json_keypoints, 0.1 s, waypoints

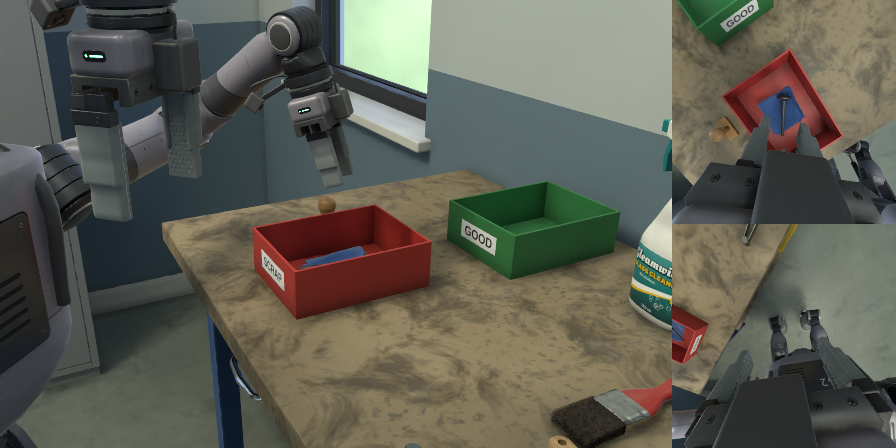R 337 57 305, 0 0 -100, 0 -100 0, 94. L 347 500 170, 30 1 -96, 2 -100 -1, 40. Camera 644 -379 485, -30 87 -39, 95 32 0
{"right": {"points": [336.8, 56.5, 424.6, 336.6, 113.5, 304.6, 336.6, -0.5, 304.6]}, "left": {"points": [311.6, 498.1, 284.7, 347.7, 469.8, 169.8, 346.7, 529.4, 170.3]}}

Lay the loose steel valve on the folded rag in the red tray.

{"done": true}
